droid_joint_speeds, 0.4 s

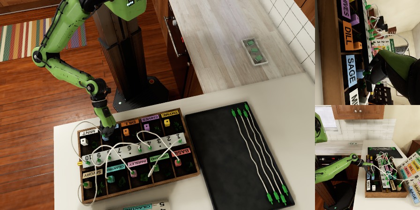R joints -20 51 122 -61 13, 420 -424 1035, 15 -61 -78, 98 18 5, 0, tips 12 40 123, 15 61 126, 6 45 63, -10 44 56. Torso joints 873. Base. Camera 811 -392 1934, -35 25 -90, 62 79 -2

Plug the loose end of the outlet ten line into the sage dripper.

[0.00, 0.03, 0.03, -0.04, 0.02, 1.00, 0.000, 0.000, 0.000, 0.000, 0.000, 0.000, 0.000, 0.000, 0.000, 0.000, 0.000, 0.000, 0.001, 0.000, 0.000, 0.000]
